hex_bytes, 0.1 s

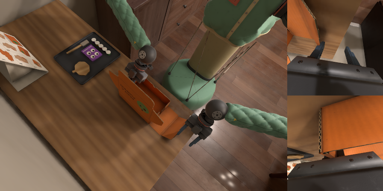R 8 837 448, -40 82 -40, 71 0 -71, 9. L 291 812 168, -40 82 -41, 71 0 -70, 65. Base. Camera 866, 10 90 42, 99 -11 0

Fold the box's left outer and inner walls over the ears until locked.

800800800800800800FF27D87837D77FD7FC7F6665800800800
